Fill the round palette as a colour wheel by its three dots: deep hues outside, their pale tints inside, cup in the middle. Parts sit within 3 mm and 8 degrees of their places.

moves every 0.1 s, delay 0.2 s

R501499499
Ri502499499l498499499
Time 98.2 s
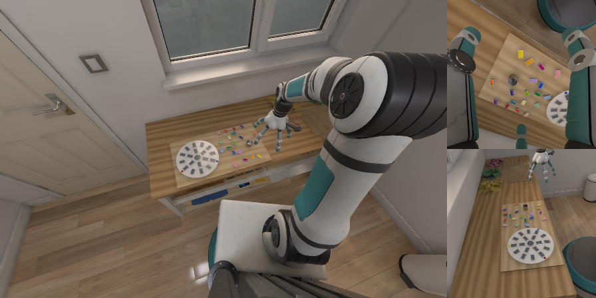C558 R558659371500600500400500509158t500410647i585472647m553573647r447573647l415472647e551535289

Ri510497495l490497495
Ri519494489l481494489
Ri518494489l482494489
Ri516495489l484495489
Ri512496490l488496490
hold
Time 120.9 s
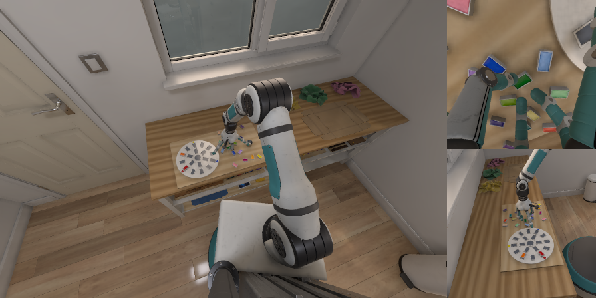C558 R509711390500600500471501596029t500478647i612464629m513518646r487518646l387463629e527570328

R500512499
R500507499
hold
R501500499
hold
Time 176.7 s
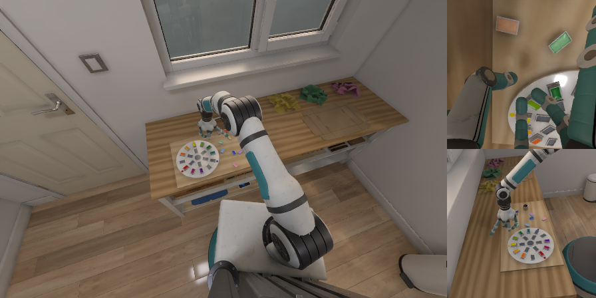C558 R475706408499600500454500411030t500477647i612464630m514518647r487518647l390465632e513586331

R542504523500492500500
R538509521500492500500
R529511516501493500500i502499498
R520510510501494500500
R511506505
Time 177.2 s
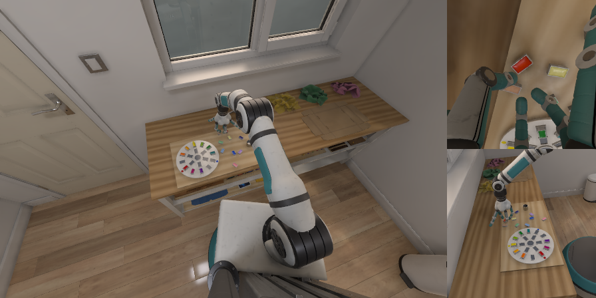C558 R500709422500600499470499405030t500477647i611464631m514518647r487518647l390465632e524592338

Ri501500499
hold
hold
hold
R500505499
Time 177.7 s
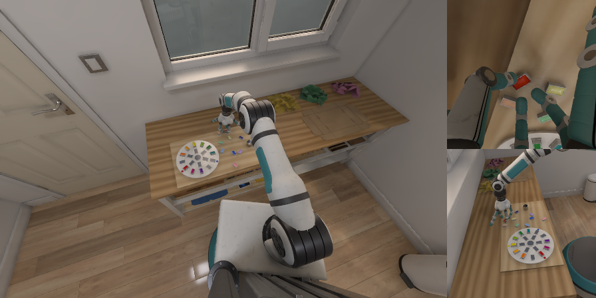C558 R504712424500600500474500404030t500477647i612464630m514518647r487518647l390465632e526596339

R500511499
R500511499
R501507499500499500500
hold
hold
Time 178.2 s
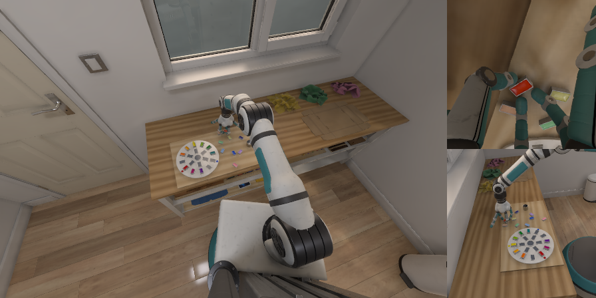C558 R503715424500600500474500404030t500477647i611464631m514518647r487518647l390465632e526599340

hold
R500499499
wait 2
Rt500504500m497496500r502497500
Rt500506500m496495500r503496500
Rr503496500
Rt500506499m496495499r503495499
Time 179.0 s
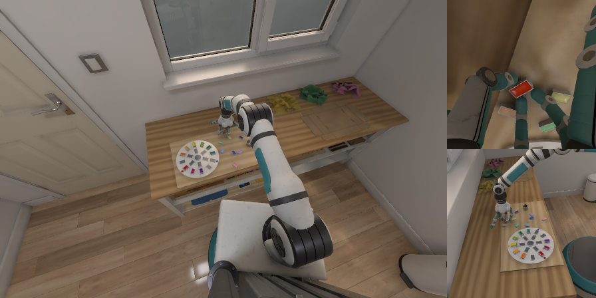C558 R503716424500600500474500403027t500479647i611464631m513517647r487517647l390465632e526600340

Rt500503499i501500499m498497499r501498499l497499497
Rt500503498i499500500m498498498l499499499
R501495499t500502498i499500501m499498498
R501489499i499500501l500499500
R497483496500499500500
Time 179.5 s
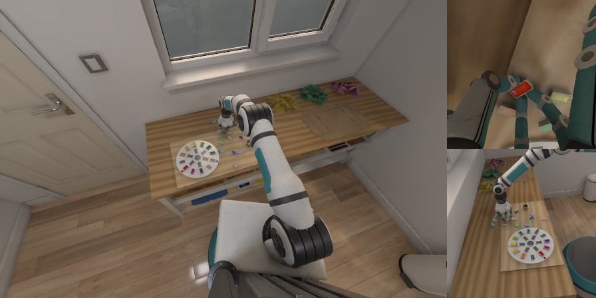C558 R503716424500600500474500403019t500482647i609465633m510514647r490515647l391465633e526600340

R491480489500497500500
R481480481500494500500
R472484473500492500500
R466489467500491500500
R463494465500491500500
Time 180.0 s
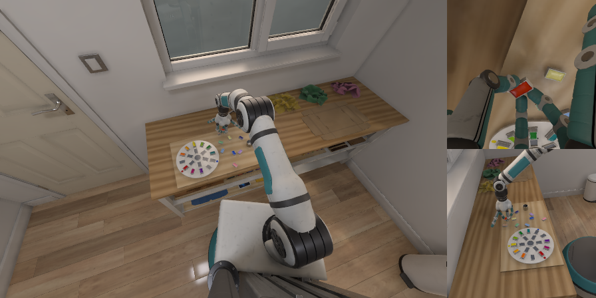C558 R497708418500600500481500402019t500482646i609465633m510514647r490515647l391464632e524591337

R461498463499491500500
R460499462499491500500
R460499462500491500500
R461498463500491501500m500498499l501501501
R461499463500491501500
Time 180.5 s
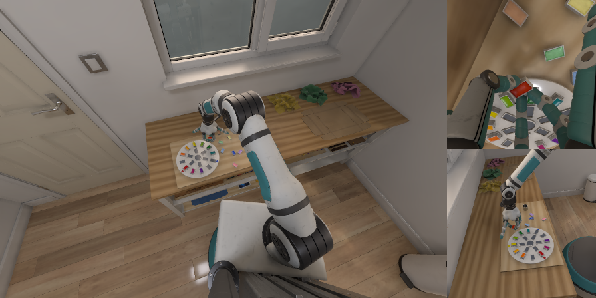C558 R476706399501600500498500400019t500482646i609465633m510514647r490515647l391464632e513580329

R461499462500491500500
R460499462500491500500
R460498463499491501500
R462500464499491501500
R465503466500491500500
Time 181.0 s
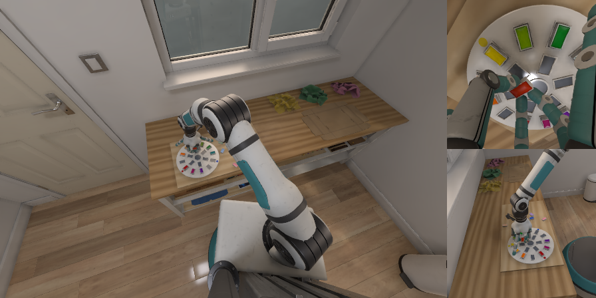C558 R453706379500600500516500401019t500482646i609465633m510514647r490515647l392465633e502575319

R471506471500492500500
R478509479500493500500
R487508487500495501500
hold
R500499499
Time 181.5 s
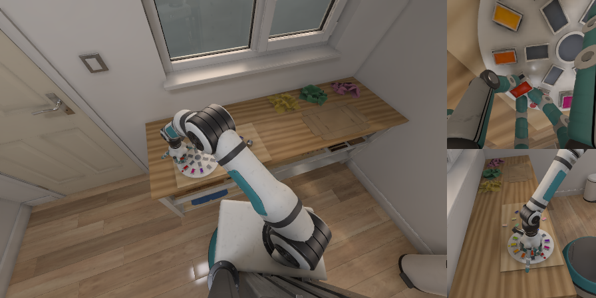C558 R437709364501600500530500405019t500482646i609465633m510514647r490515647l392465633e492577312

hold
R501499499
R501501499500501500500
R500504499500502500500
R500505499500502500500
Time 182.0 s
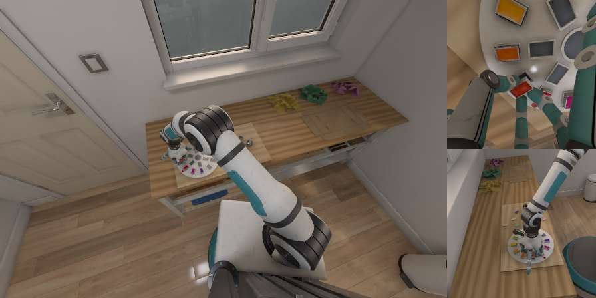C558 R436710363500600500531500405019t500482646i609465633m510514647r490515647l392465633e491578311

R500505499
R501504499
R501502499
R501501499
hold
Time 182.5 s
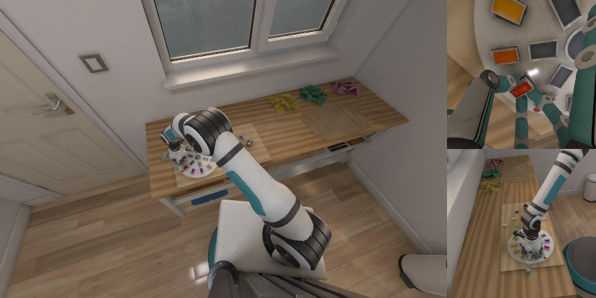C558 R436713363500600500529500404019t500482646i609465633m510514647r490515647l392465633e491580312

hold
R501500499500501500500t500501500m500499500
Rt500501500m500501500r500501500
Rt500499500
Rm501501500r499501500
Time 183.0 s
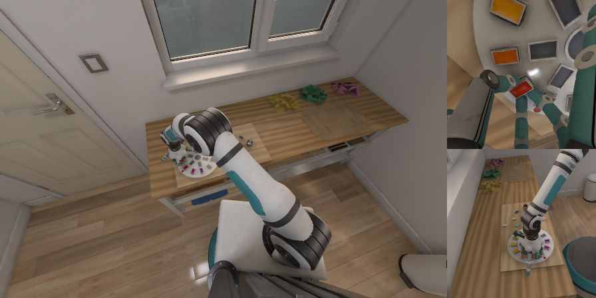C558 R436713363500600500528500404019t500482647i609465633m510513646r490514646l392465633e490580312

Rt500499499m501502500r499501500
Rt500499499r498502500
R501498499t500497500m503504501r497504501
R501496499m503504501r496505501
R501491499i501500499r498503501l499500499
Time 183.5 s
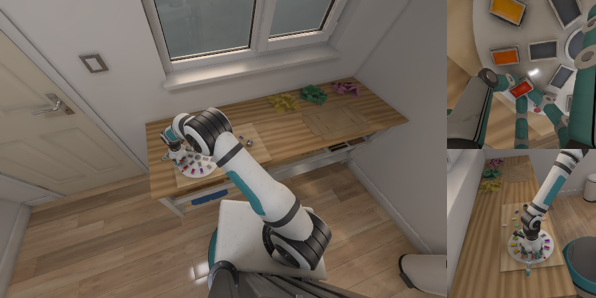C558 R436713363500600500528500404022t500480646i609465633m511514646r489515646l392465633e490580312

R502486499500501500500i502499498r499501500l497499497
R509483503500504500500i503499497r500499500
R518482509500507500500l497499497
R530488514500510500500l498499498
R539495519500512500500i504499496
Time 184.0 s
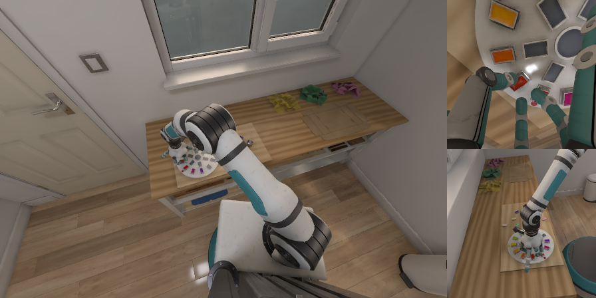C558 R439707364500600500524500403029t500478647i609464633m513518647r486519647l389464631e492577312

R546499522500513500500
R549499523500513500500l499500499
R550499524501512500500i503499498
R550499524501512500500
R550499524500513499500i503499497
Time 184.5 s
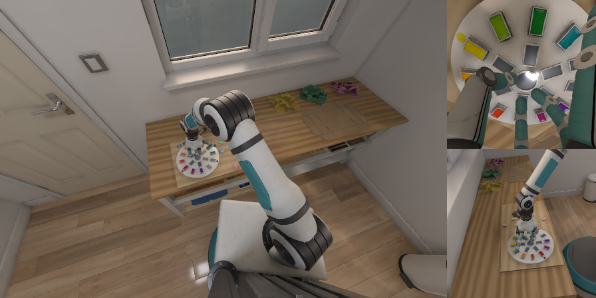C558 R462706376499600500501500400029t500478647i610465632m513518647r486518647l388463629e503571317

R550499524500513499500
R550499524500513500500
R550499524500513500500
R550499524500513499500
R550499523501512499500
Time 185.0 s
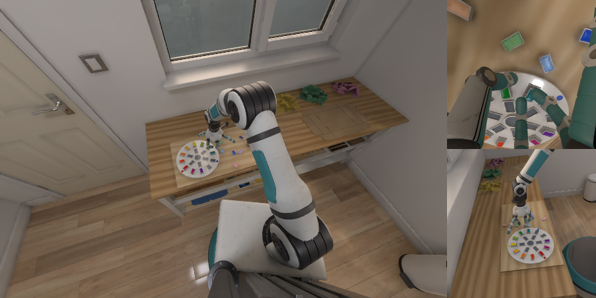C558 R489706390499600500476499403029t500478647i613464629m513518647r486518647l387464629e517570324

R550499524501512500500
R550500524500513500500
R547504522500513500500
R542509520500512499500
R533511515501511499500
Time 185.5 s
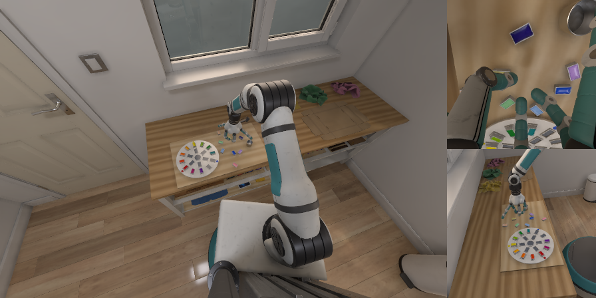C558 R516706404499600500453499412029t500478647i613463629m513518647r486518647l387464629e531572331

R523511510501509500500
R512506505
hold
hold
hold
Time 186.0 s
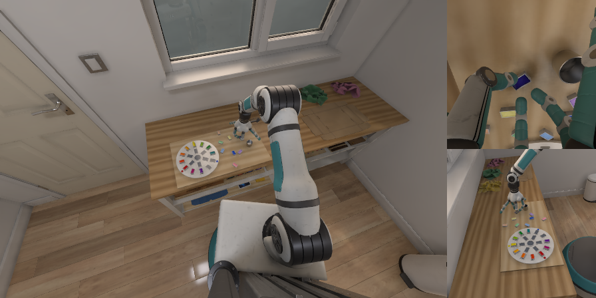C558 R529712410499600500441500419029t500478647i613463629m513518647r486518647l387464629e539579336

R500505499500501500500
R500512499
R500512499
R500507499
hold
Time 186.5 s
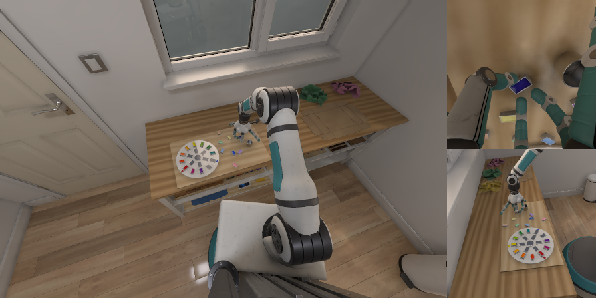C558 R529715410500600500440500420029t500478647i613463629m513518647r486518647l387464629e538581337

R501500499
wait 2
Rt500502500m499498500r501499500
Rt500505500m497496500r503496500
Rt500505500
Rt500505500m497496500r503496500
Rt500505500m497496500r503496500
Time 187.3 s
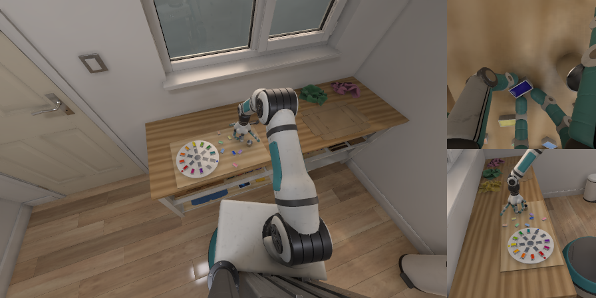C558 R529716410500600500440500420026t500479647i613463629m513517647r487517647l387464629e538582337

Rt500502499i498500502m499498499r501499499l502500502
R501498499t500502498i496501504r501499498l503501503
R501493499l504501504
R500486498r500499499l505502504
R494481492
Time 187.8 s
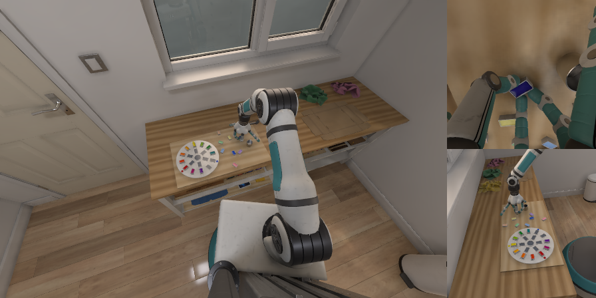C558 R529716410500600500440500420020t500482647i612464630m510514647r490515647l388464630e538582337

R487479485500501500500
R479482476500502500500l501500501
R473486469
R468492464500501500500
R465497462500502500500
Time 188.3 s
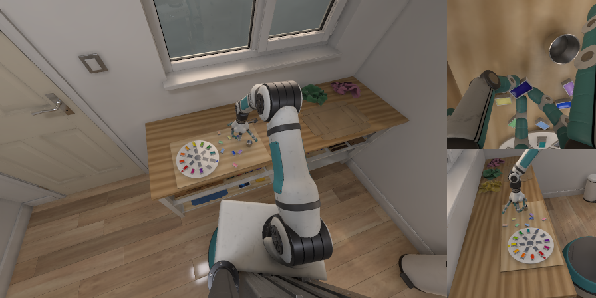C558 R523708404500600500439500421020t500483647i609464633m511515647r489515646l393465634e535573332

R464499461
R465499461499502500500
R465499460
R465499461500501501500
R465499461500501501500
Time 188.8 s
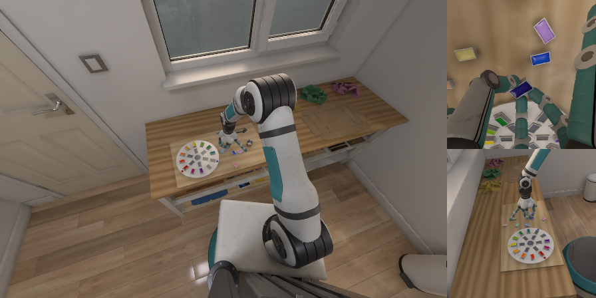C558 R504706383500600500436500423020t500483647i609464633m511515647r489515646l394465635e525563323

R465499461500502500500
R467501463499502500500
R470504467
R477508474500501501500
R485510481
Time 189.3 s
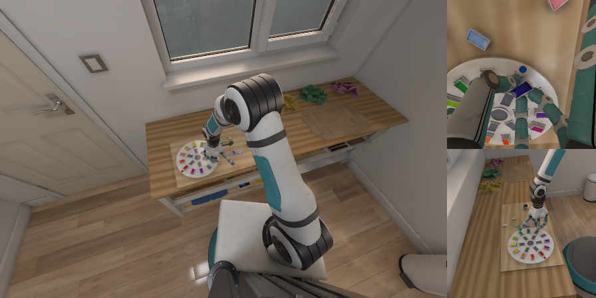C558 R484706363501600500434501425020t500483647i609464633m511515647r489515646l394465635e514559314

R493506490
R498501497
hold
hold
R501502500500501500500
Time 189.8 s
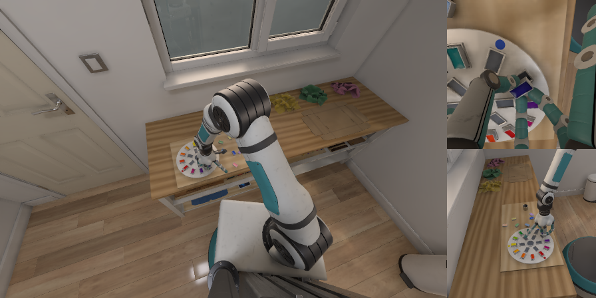C558 R477710354500600500433500425020t500483647i609464633m511515647r489515646l394465635e509560311

R501505500
R501506500500501500500
R501505499
R501503499
R501502499
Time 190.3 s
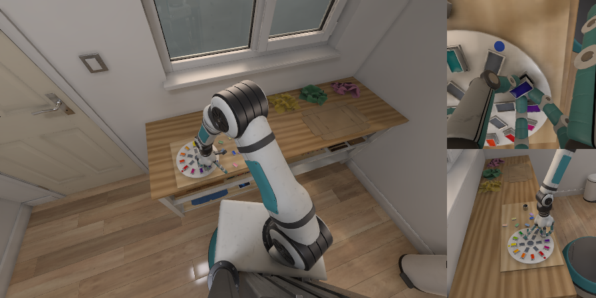C558 R477712355500600500432500426020t500483647i609464633m511515647r489515646l394465635e508562312

hold
hold
hold
Rt500501499r500499500
R501499499500501500500t500499500m500499500r501500500
Rm500501500r500501500
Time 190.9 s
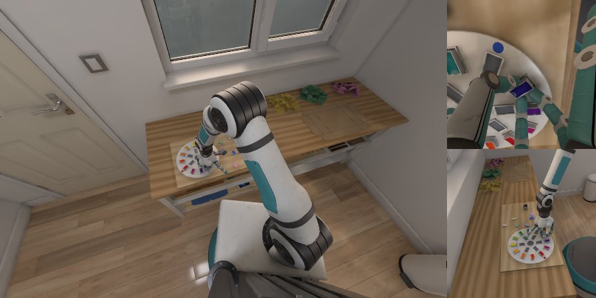C558 R477713355500600500432500426020t500483647i609464633m511515647r489515646l394465635e508563313

Rt500499500m501501500r499501500
Rt500499500m501502500
Rt500499500r498502500
R501498499t500497500i501500499m502503500r498502500l498499499
R501496499t500497500i503499498l496499497
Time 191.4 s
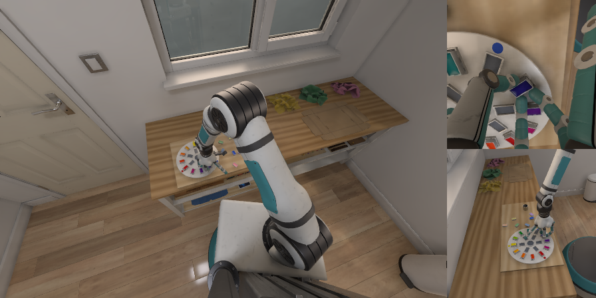C558 R477713355500600500432500427023t500481647i609464633m511516647r489516647l394465635e508563313

R501491499i503499497l495499496
R501486500
R507483504500502500500i503499497l497499497
R515483508500504500500
R524489514500506500500
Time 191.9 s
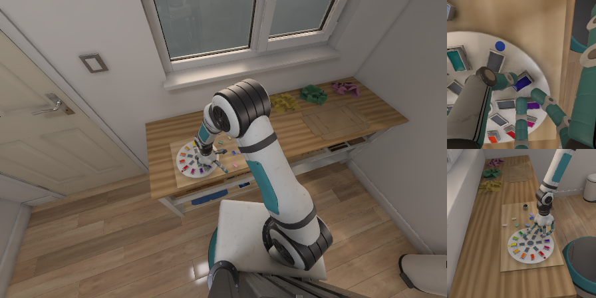C558 R477709355500600500431500427029t500478647i611464631m513518647r487518647l389464631e509560312

R531496519500508500500l497499497
R536499523500508500500
R538499524500508500500
R539499525501508500500
R539500524501508500500
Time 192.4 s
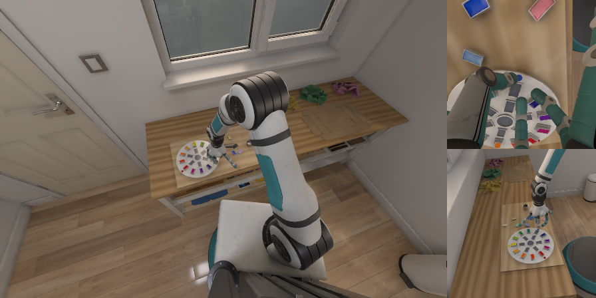C558 R493706365500600499423500437029t500478647i613463629m513518647r487518647l389464631e518558314

R537505522500508500500
R533510520500507499500
R526512516500506499500
R518510511501505500500
R510505505501503500500
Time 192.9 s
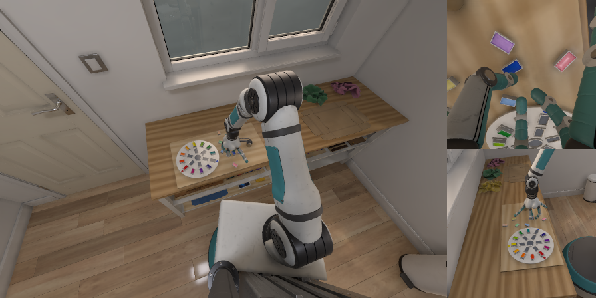C558 R512709378500600500414500449029t500478647i613463629m513518647r487518647l388464630e528561322

hold
R500499499
hold
hold
R501499499
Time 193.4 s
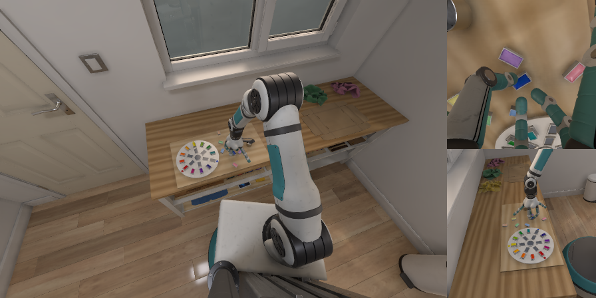C558 R515711380500600500412500452029t500478647i613463629m513518647r487518647l388464630e530564325

R501503499
R501509499
R500511499
R500509498
R500505498
R501501499
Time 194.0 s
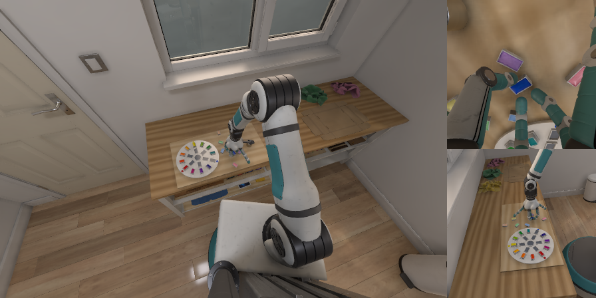C558 R515714380500600500412500452029t500478647i613463629m513518647r487518647l388464630e530566327

hold
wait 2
Rt500504500m498497500r502497500l499500499
Rt500505500m497495500r503496500
Rt500505500
Rt500505500m496495500r503496500
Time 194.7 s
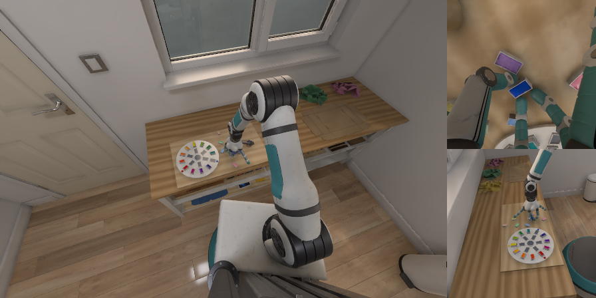C558 R515716380500600500412500452028t500478647i613463629m513518647r487518647l388464630e530567327

Rt500502499m499498499r501499499
Ri497501503m499498498l500500499
R501496499i495502504r500499498l501500500
R501490499i495502505r500499499l501500501
R498484498500497500500i496501504m500499500
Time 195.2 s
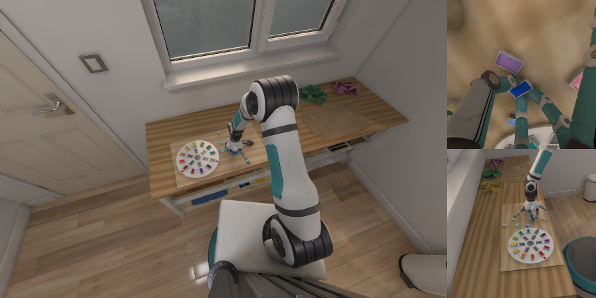C558 R515716380500600500412500452020t500482647i612463629m510514647r490515647l390464632e530567327

R493480496500493500500
R488480494500488500500t500502499i499500500
R482483491500484500500
R478489489500483500500
R476495488500483500500i499501501m499498499
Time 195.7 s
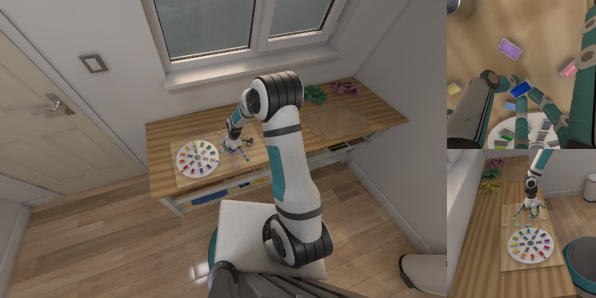C558 R512708378500600500418500443020t500482647i607465635m511515647r489515646l391465633e529562323

R474498488500482500500
R474499488500482501500
R474499488500483501500
R474499488500483500500
R475500488500482500500
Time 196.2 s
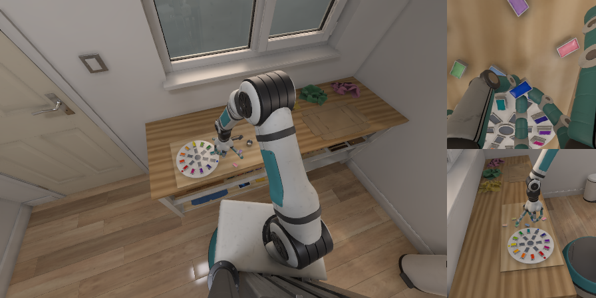C558 R499706372500600500442500419020t500482647i606466635m510514647r489515646l391465633e522560318

R477503488500482501500
R481506490500484501500
R486509493500487500500
R492508495500491500500
R497504497
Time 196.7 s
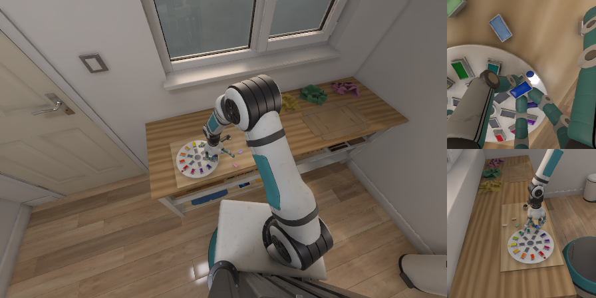C558 R485707367500600500471500404020t500482647i606466635m510514647r489515646l391465633e515561316

hold
hold
R501502500500501500500
R501505500500502500500
R501506499
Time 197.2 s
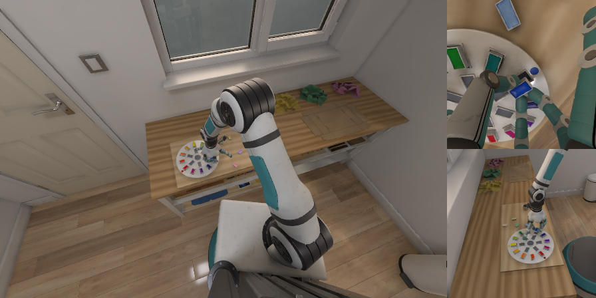C558 R483710366500600500479500402020t500482647i606466635m510514647r489515646l391465633e513563316

R501505499
R501503499
R501501499
R501500499
hold
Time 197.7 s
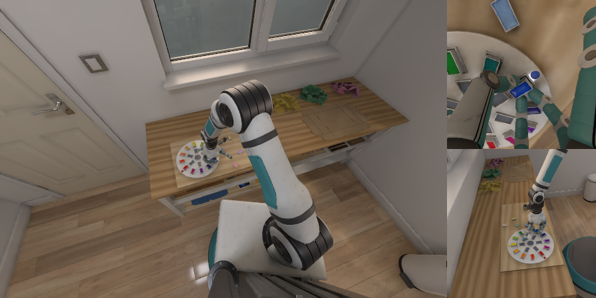C558 R483713366500600500477500403020t500482647i606466635m510514647r489515646l391465633e512565318

hold
Rt500502499m500498499r500499500
Rt500501500m500499500
Rt500499500m500501500r500501500
hold
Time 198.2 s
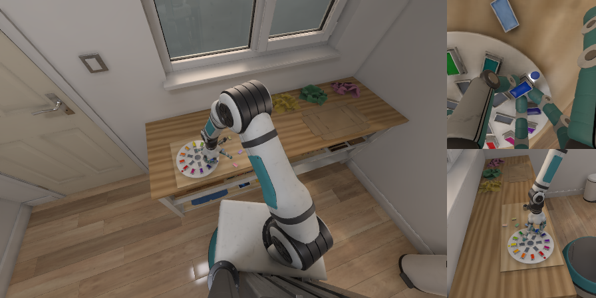C558 R483713366500600500477500403020t500482647i606466635m510514647r489515646l391465633e512565318

Rt500499500m501501500r499501500
Rt500499500m501501500r499501500
R501498499t500497500m502503500r498503500
R501496499t500497500i503499497m502503500r498502500l498499498
R501492499i505498496
